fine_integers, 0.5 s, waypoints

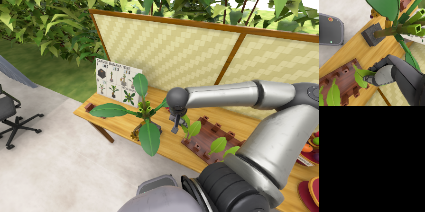R 312 -196 307, -36 -58 -73, 67 38 -63, 5, tips 13 27 105, 18 42 105, 4 46 105, -11 42 103. Base. Camera 122 -24 744, 59 -18 -79, -29 -96 0
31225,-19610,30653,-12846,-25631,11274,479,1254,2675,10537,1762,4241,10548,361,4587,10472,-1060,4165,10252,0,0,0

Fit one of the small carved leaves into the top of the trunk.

32703,-13161,38230,-3950,-30357,12957,34,1252,3216,10419,1765,4219,10517,364,4610,10463,-1082,4009,10196,5,15,1
